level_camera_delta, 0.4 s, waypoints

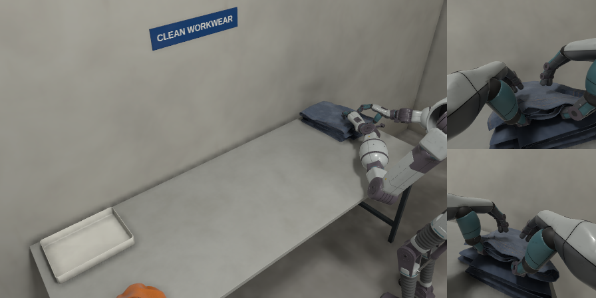R 832 1276 2050, -70 69 20, -46 -64 61, 68, tips 22 12 153, 29 100 154, 6 101 154. L 747 1277 2018, -2 69 72, 48 64 -60, 67, tips 22 -13 153, 30 -100 155, 6 -101 154. Base. Camera 2176, -3 58 81, 100 4 0

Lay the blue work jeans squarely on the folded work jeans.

R504497493502500501507t497494500i500501500m500500500 L505497493502500501510t497509500i500500500m500500500 B500500500
